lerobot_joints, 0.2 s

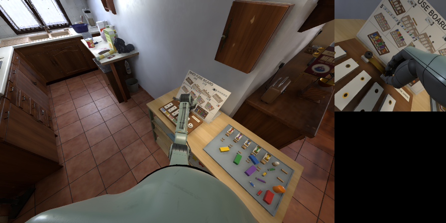R joints -8 31 79 -17 -77 27, 774 56 880, 0 0 -100, 94 -34 0, 16, tips 18 38 148, 31 73 150, 8 73 149, -14 50 72. Torso joints 637. Base. Camera 104 24 1614, 62 21 -76, 32 -95 0
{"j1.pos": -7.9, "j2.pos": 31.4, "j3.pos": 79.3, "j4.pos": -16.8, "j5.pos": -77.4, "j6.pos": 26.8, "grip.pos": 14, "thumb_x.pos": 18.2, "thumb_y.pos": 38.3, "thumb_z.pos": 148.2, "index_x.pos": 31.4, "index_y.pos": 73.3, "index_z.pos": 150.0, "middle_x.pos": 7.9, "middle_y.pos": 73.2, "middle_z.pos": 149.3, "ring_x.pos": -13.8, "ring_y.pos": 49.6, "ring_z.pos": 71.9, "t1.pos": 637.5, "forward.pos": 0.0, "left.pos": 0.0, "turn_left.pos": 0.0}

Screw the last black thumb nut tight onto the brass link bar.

{"j1.pos": -10.3, "j2.pos": 33.2, "j3.pos": 76.3, "j4.pos": -24.4, "j5.pos": -81.2, "j6.pos": 40.5, "grip.pos": 1, "thumb_x.pos": 22.1, "thumb_y.pos": 59.5, "thumb_z.pos": 141.4, "index_x.pos": 28.9, "index_y.pos": 61.9, "index_z.pos": 145.8, "middle_x.pos": 7.5, "middle_y.pos": 63.2, "middle_z.pos": 145.2, "ring_x.pos": -13.8, "ring_y.pos": 50.0, "ring_z.pos": 69.8, "t1.pos": 637.5, "forward.pos": 0.0, "left.pos": 0.0, "turn_left.pos": 0.0}
